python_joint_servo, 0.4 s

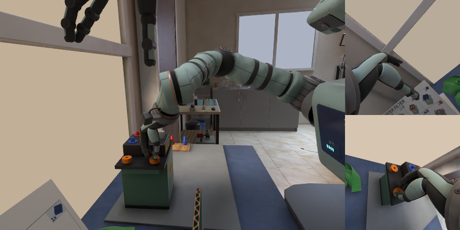R joints 124 27 -95 80 123 -115 157, 564 4 196, -1 0 -100, 73 -69 -1, 15, tips 13 26 105, 20 52 105, 7 55 106. L joints 145 86 -94 108 -120 84 -149, 539 243 443, 34 0 -94, -94 0 -34, 81, tips 13 10 103, 18 -89 104, 3 -90 105. Torso joints 181. Base. Camera 426 501 413, 15 -96 -22, -99 -15 -4
right.servo_j([2.171, 0.476, -1.662, 1.399, 2.152, -2.012, 2.739])
right.gripper.move(0.015)
right.move_thumb(0.013, 0.026, 0.105)
right.move_index(0.020, 0.052, 0.105)
right.move_middle(0.007, 0.055, 0.106)
left.servo_j([2.526, 1.501, -1.641, 1.886, -2.100, 1.467, -2.598])
left.gripper.move(0.081)
left.move_thumb(0.013, 0.010, 0.103)
left.move_index(0.018, -0.089, 0.104)
left.move_middle(0.003, -0.090, 0.105)
torso.move(0.181)
base.move(0.000, 0.000, 0.000)

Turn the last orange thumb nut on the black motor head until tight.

right.servo_j([2.142, 0.519, -1.620, 1.472, 2.067, -1.974, 2.649])
right.gripper.move(0.020)
right.move_thumb(0.013, 0.020, 0.105)
right.move_index(0.020, 0.058, 0.105)
right.move_middle(0.004, 0.058, 0.106)
left.servo_j([2.525, 1.502, -1.641, 1.883, -2.098, 1.464, -2.601])
